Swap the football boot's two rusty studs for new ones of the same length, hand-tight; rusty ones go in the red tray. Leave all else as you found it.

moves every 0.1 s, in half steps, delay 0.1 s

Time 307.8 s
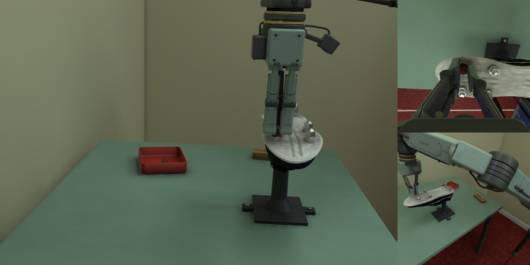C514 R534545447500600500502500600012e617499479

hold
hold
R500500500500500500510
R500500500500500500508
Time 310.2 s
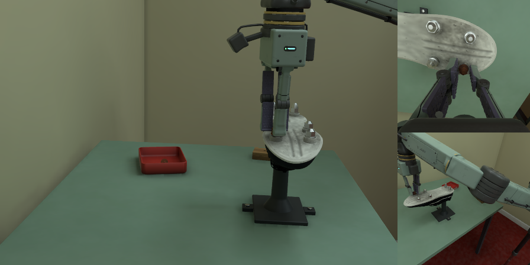C514 R534545447500600500501500400021e616508475

R500500500500616500500
R500500500500616500500
R500500500500616500500
R500500500500616500500
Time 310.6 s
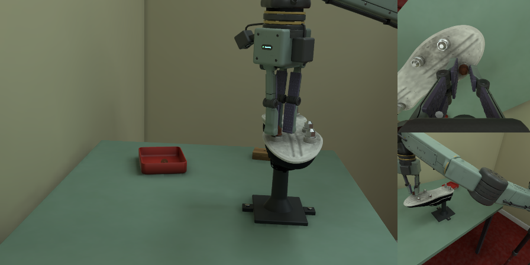C514 R534545447500600500426500432021e616510474

R500500500500614500500
R500500500500614500500
R500500500500612500500
R500500500500594500500
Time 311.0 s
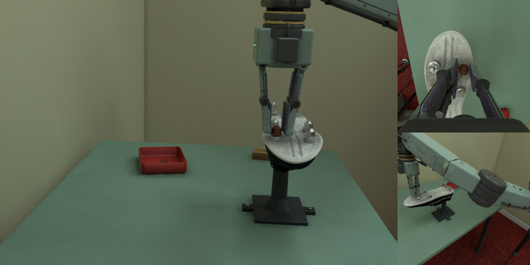C514 R534545447500600500401500510021e615512474

R500500500500566500500
R500500500500538500500
hold
hold
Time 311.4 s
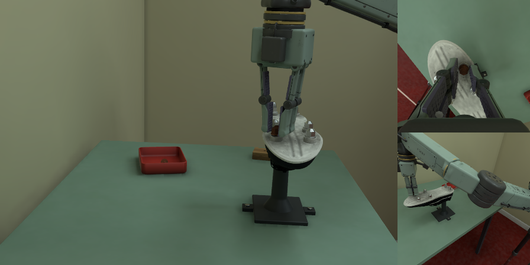C514 R534545447500600500414500550021e615512473

R500500500500500500480
hold
hold
hold
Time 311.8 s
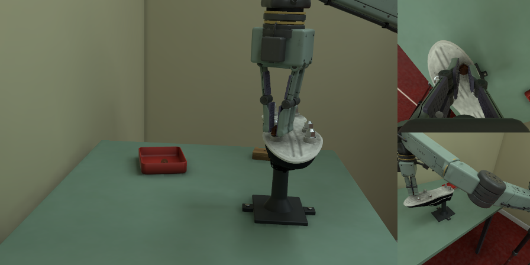C514 R534545447500600500414500551015e615512473

hold
hold
R500500500500494500500
R500500500500458500500
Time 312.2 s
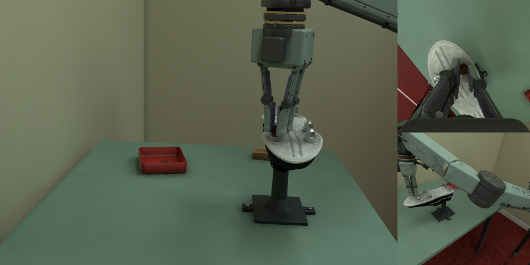C514 R534545447500600500414500551013e615512473

R500500500500414500500
R500500500500390500500
R500500500500386500500
R500500500500384500500
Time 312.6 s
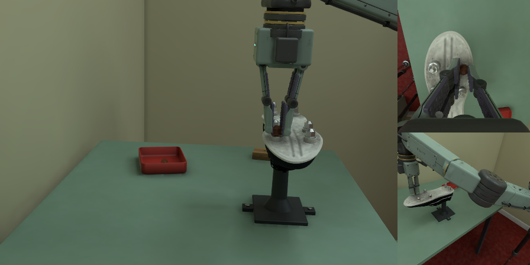C514 R534545447500600500400500491013e616512473

R500500500500384500500
R500500500500386500500
R500500500500384500500
R500500500500386500500
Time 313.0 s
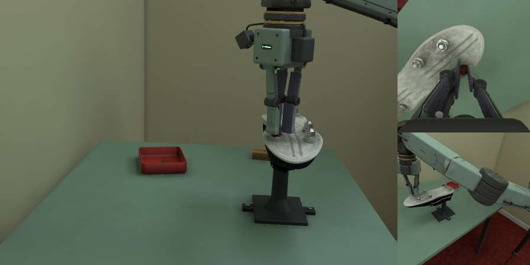C514 R534545447500600500440500420013e616510474

R500500500500384500500
R500500500500384500500
R500500500500386500500
R500500500500386500500
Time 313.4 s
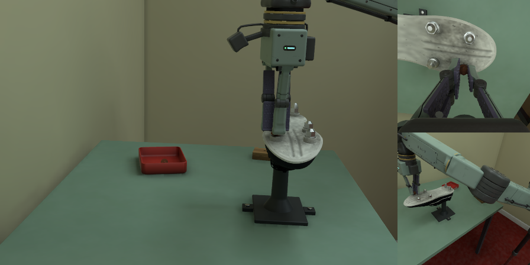C514 R534545447500600500520500402013e616508475

R500500500500386500500
R500500500500384500500
R500500500500384500500
R500500500500386500500
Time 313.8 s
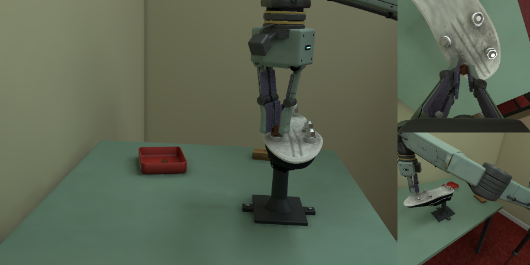C514 R534545447500600500586500449013e616506475

R500500500500386500500
R500500500500384500500
R500500500500386500500
R500500500499384498500
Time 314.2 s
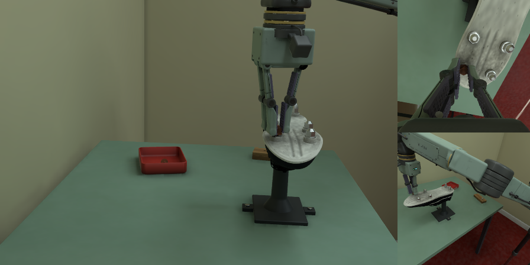C514 R534545447500600501595500530013e617504476

R500500500499386498500
R500500500498386501500
R500500500498390501500
R500500500500406500500
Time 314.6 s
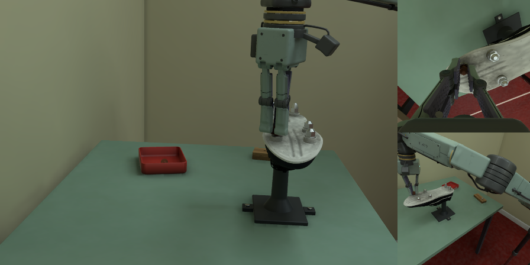C514 R534545447499600500543500590013e617501478

R500500500499430498500
R500500500499460498500
R500500500500486500500
hold
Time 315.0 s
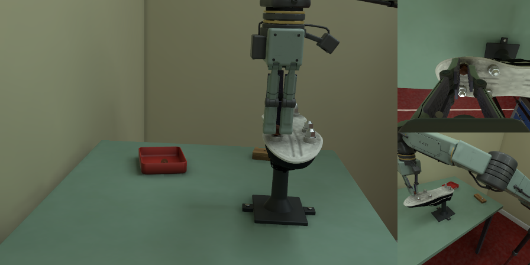C514 R533545447500600500501500600013e617499479

hold
R500500500500500500510
R500500500500500500508
hold
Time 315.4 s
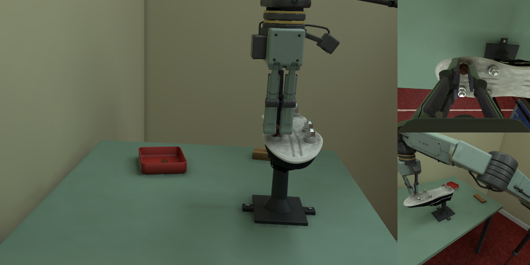C514 R533545447500600500500500600016e617499479

hold
R500500500500522500500
R500500500500564500500
R500500500500598500500
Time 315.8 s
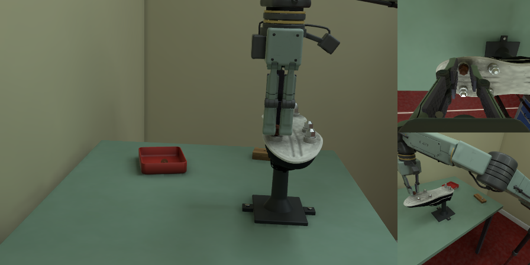C514 R533545447500600500512500599021e617499479

R500500500500612500500
R500500500500614500500
R500500500500616500500
R500500500500614500500
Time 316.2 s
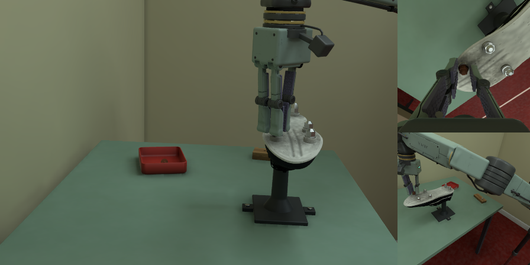C514 R534545447500600500580500560021e617502477

R500500500500616500500
R500500500500614500500
R500500500500614500500
R500500500500614500500
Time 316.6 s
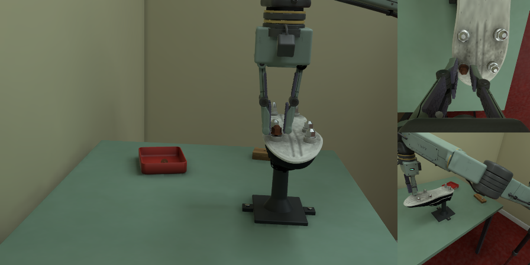C514 R534545447500600500599500490021e616504476

R500500500500612500500
R500500500500614500500
R500500500500616500500
R500500500500616500500
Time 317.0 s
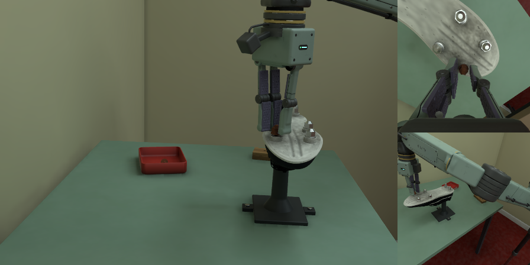C514 R534544447500600500551500414021e616507475

R500502500500616500500
R500500500500614500500
R500500500500612500500
R498500501500614500500
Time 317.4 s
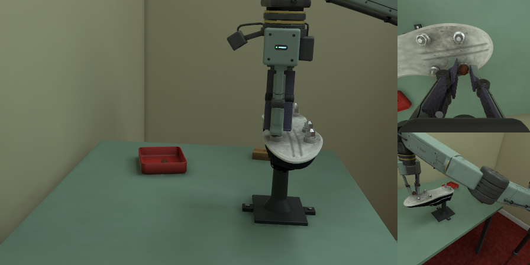C514 R534545447500600500470500405021e616509474

R500502500500616500500
R500500500500614500500
R500498500500614500500
R500500500500616500500
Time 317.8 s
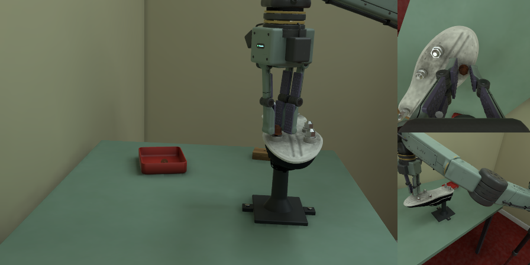C514 R534545447500600500409500458021e616511474

R500502500500616500500
R500500500500604500500
R500500500500580500500
R500500500499554498500
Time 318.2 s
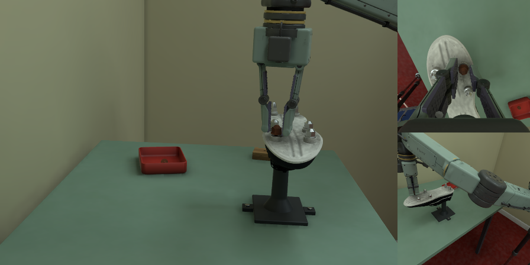C514 R533545447500600500406500535021e615512473

R500500500499526498500
hold
hold
R500500500500498500479
hold
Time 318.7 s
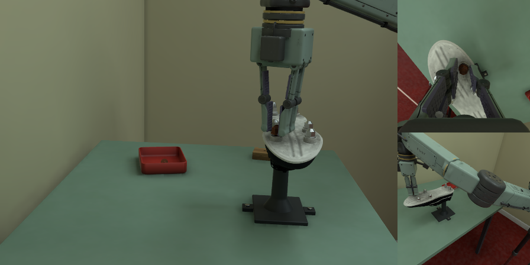C514 R533545447500600500414500551021e615512474

hold
hold
R500500500
hold
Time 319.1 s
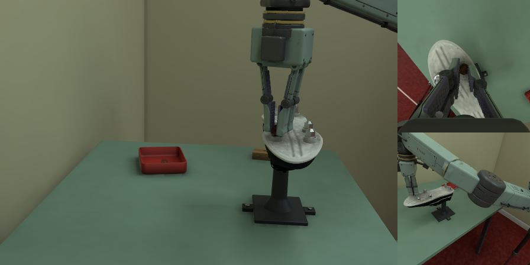C514 R534545447500600500413500550014e615512474

hold
hold
R500500500500480500500
R500500500500436500500
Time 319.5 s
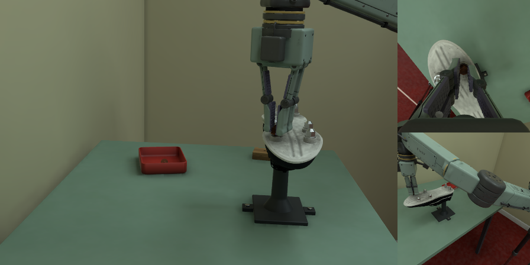C514 R534545447500600500413500550013e615512473

R500498500500402500500
R500498500500390500500
R500498500500384500500
R500498500500382500500
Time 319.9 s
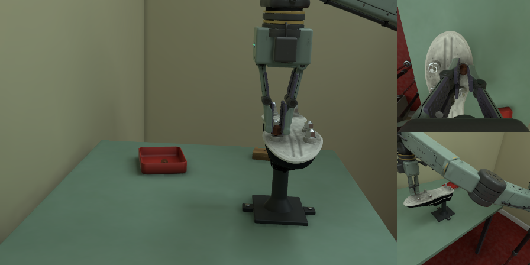C514 R533545447500600500400500492012e615511474

R500498500500386500500
R500498500498386501500
R500498500498386501500
R500498500500384500500
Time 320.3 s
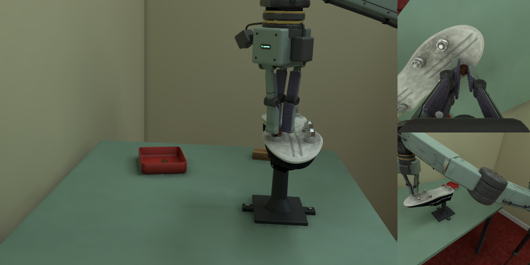C514 R534545447500600500440500420012e615510474

R500496500500386500500
R500496500498386501500
R500496500498386501500
R500496500500386500500
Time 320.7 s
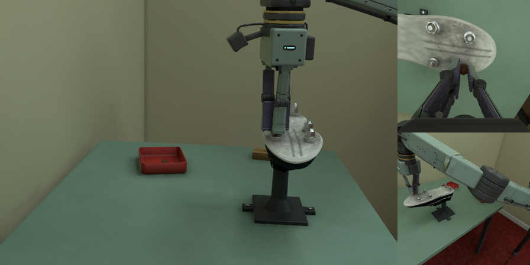C514 R534545447500600500519500402012e616508475

R500496500500386500500
R500496500497386499500
R500496500497386499500
R500496500500386500500
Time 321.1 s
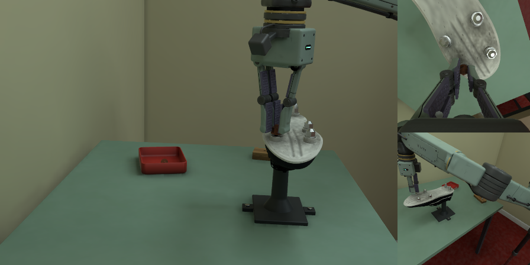C514 R534545447500600500586500449012e616506476

R500494500500388500500
R500494500499386498500
R498494501499384498500
R500494500498386501500
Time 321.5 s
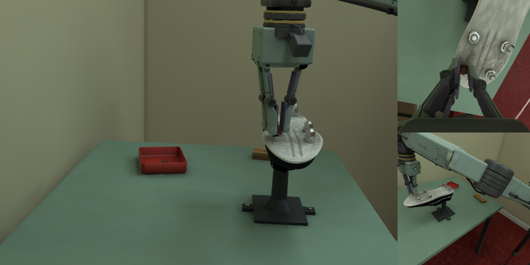C514 R534545447500600500598500519012e616503477

R500494500498384501500
R500494500500384500500
R500494500500398500500
R500498500500424500500
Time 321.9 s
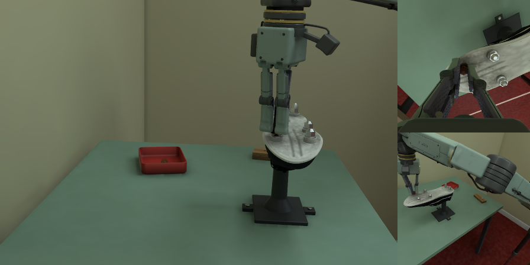C514 R534544447500600500541500591012e617500478

R500502500500452500500
R500500500500478500500
hold
hold
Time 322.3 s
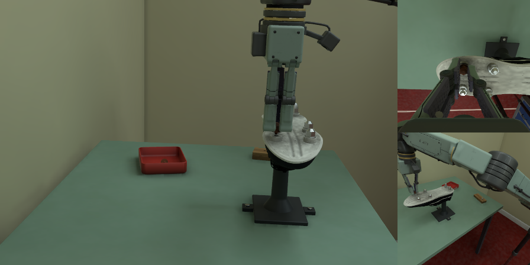C514 R533544447500600500503500600012e617499479

hold
R500474500500502500500
R496446506500504500500
R481438535500510500500
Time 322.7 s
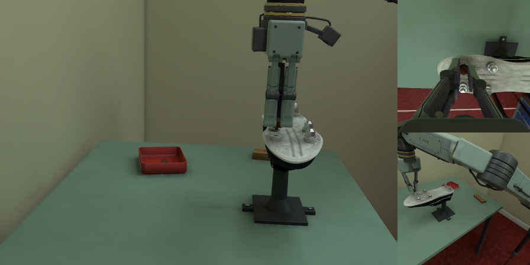C514 R533540447500600500504500600012e616498480

R465452567500514500500
R455474590499516498500
R452498595499518498500
R449514598500518500500
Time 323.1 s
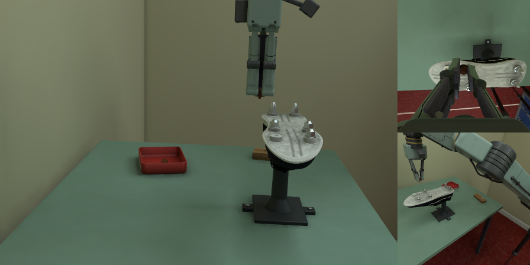C514 R526532462500600500514500599012e611494485

R449522596503518501500
R449526596503518501500
R452530593500516500500
R452534593500516500500
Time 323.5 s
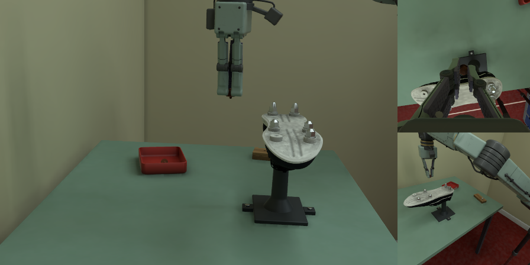C514 R515536482500600500527500596012e604494489

R452538595501518502500
R453542590501518502500
R453544590500518500500
R452544589500516500500
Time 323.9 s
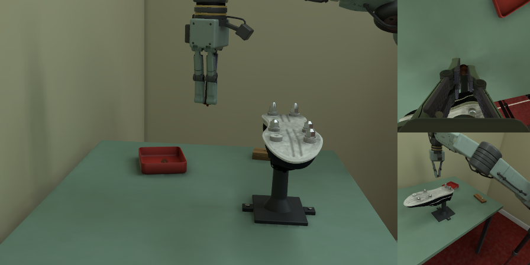C514 R505545502500600500539500592012e596496493

R453544590501516502500
R454544592501518502500
R455542590500518500500
R453544590500518500500
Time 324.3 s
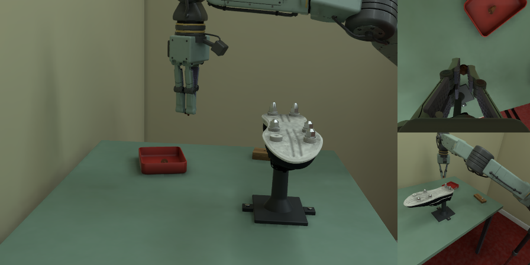C514 R497553518500600500549500587012e585501501

R452544589501516502500
R455544590501516502500
R454544592501518502500
R453544590500518500500
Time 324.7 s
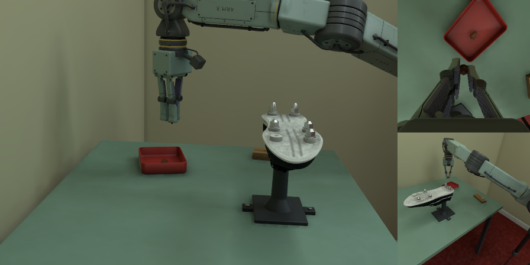C514 R487562538500600500560500580012e573508513

R455542585500516500500
R463536572501512502500
R473524548499508503500
R486512525501506502500
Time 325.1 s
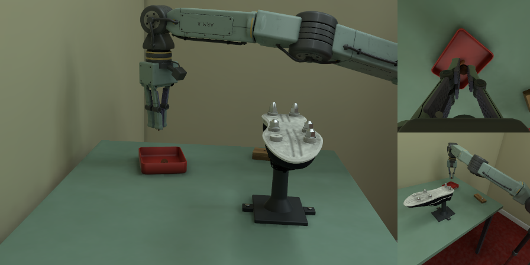C514 R477572557501600500569500572012e564516529

hold
hold
hold
R500524500
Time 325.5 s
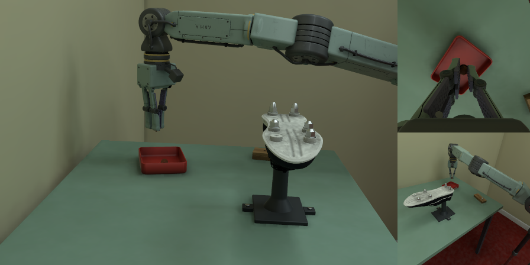C514 R476573559500600500570500571012e562518532

R499552498
R499574498
R499574498
R500560500
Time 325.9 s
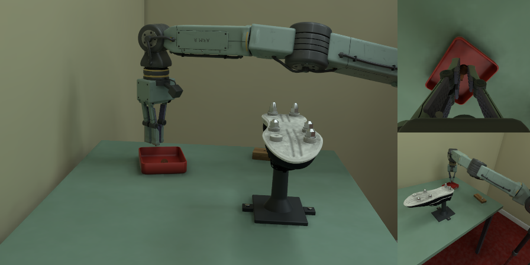C514 R476584559500600500570500571012e562522531

R500538500
R500518500
hold
hold
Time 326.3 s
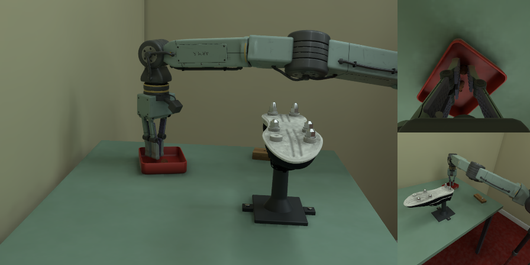C514 R476591559500600500570500571012e561526529

R500500500500500500510
hold
hold
hold
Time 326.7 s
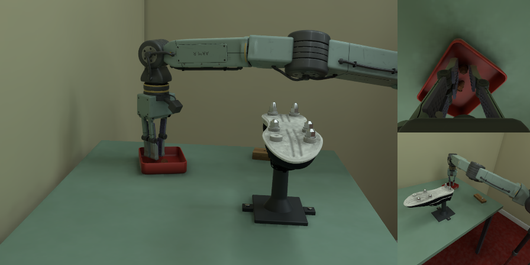C514 R476591559500600500570500571022e561526529

R500496500
R500476500500502500500
R504452500500506500500
R525434503500514500500
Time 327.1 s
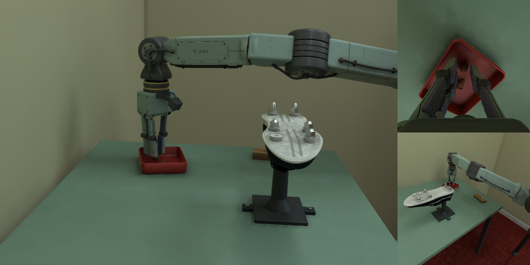C514 R476588559500600500571500570023e562525529

R550434509500522500513
R574454510500528500500
R595476513500534500500
R602494515499534498500
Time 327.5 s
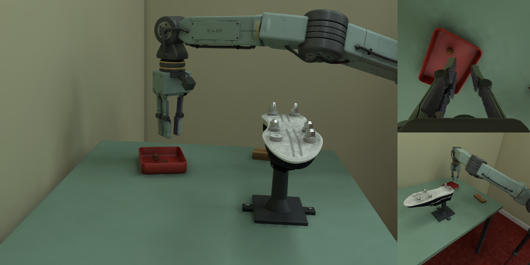C514 R488577560499600500582501557029e567515521

R602500515501534497500
R602502515501534497500
R602500515501532497500
R603502517501532497500e536504448
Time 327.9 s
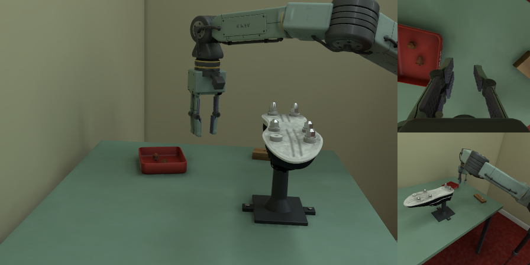C514 R509577563499600500594501535036e577508506

R604502516501534497500e533522445
R602502515501534497500e532516454
R599502514499532498500e533500464
R600500516499532498500
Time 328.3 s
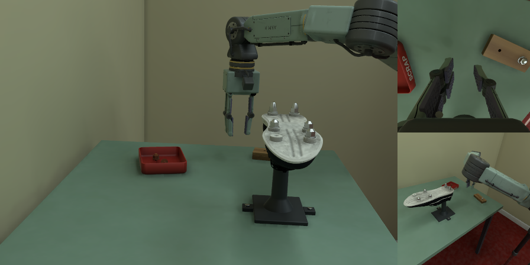C514 R531577567499600500599501512036e585509496

R600500516501534497500
R600502516501534497500
R597502515501532497500
R577500512499526498500
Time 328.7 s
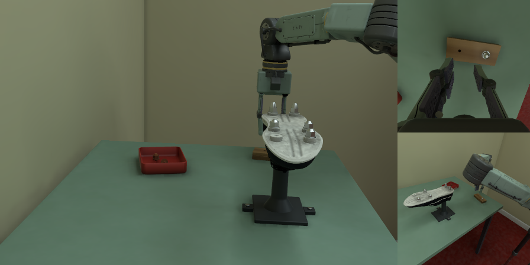C514 R550577569499600500600501490036e592507490

R555500509499518498500
R530502506501510497500
hold
hold
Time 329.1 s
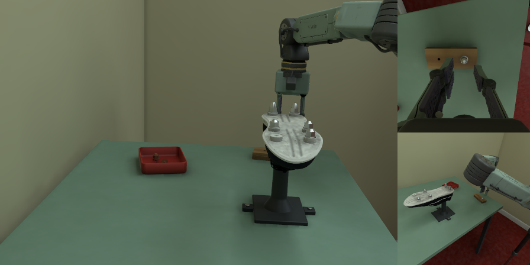C514 R562577571500600500597500476036e595506488

hold
R501520502500500500491
R503540501e489522498
R502550499
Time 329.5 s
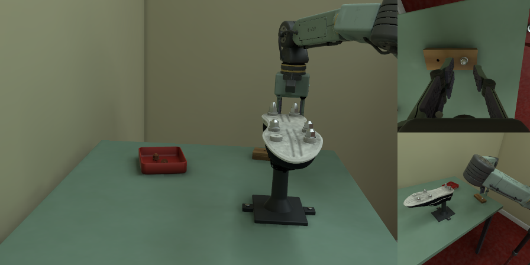C514 R562580571500600500597500476032e595507488

R500548500
R500534500
R500520500
R500508500
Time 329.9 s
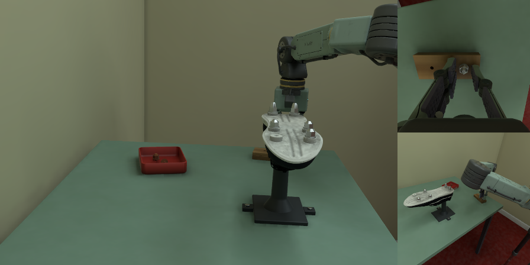C514 R562588571500600500597500476027e592511487

hold
hold
hold
R500500500500500500474
hold
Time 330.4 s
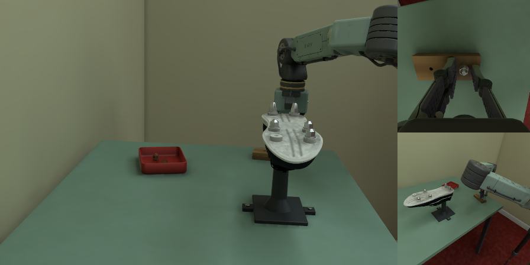C514 R562589571500600500597500476027e592512487

hold
hold
hold
hold
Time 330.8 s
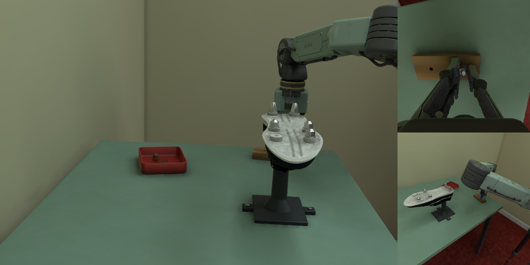C514 R562589571500600500597500476014e592512487

hold
hold
R499486498500498500500
R499460498500496500500
